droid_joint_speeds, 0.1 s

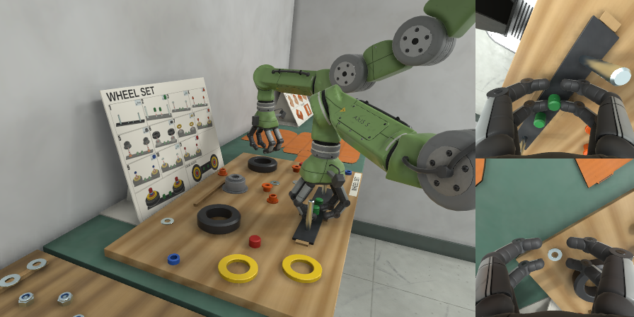R joints 24 32 18 38 31 -108 -139, 572 -437 41, -3 -5 -100, -86 51 0, 33, tips 18 -25 131, 18 25 131, -18 25 131, -18 -25 131. L joints -48 -18 43 75 44 -125 -59, 322 -70 26, 0 0 -100, 87 49 0, 14, tips 18 15 130, 18 -15 131, -18 -16 130, -18 15 130. Torso joints 751. Base. Camera 246 611 387, 36 -87 -33, -92 -39 4

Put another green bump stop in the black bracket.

[0.00, 0.00, 0.00, 0.00, 0.00, 0.00, 0.00, 0.73, 0.000, 0.000, 0.000, 0.000, 0.000, 0.000, 0.000, 0.000, 0.000, 0.000, 0.000, 0.000, 0.00, 0.00, 0.00, 0.00, 0.00, 0.00, 0.00, 0.89, 0.000, 0.000, 0.000, 0.000, 0.000, 0.000, 0.000, 0.000, 0.000, 0.000, 0.000, 0.000, 0.000, 0.000, 0.000, 0.00]
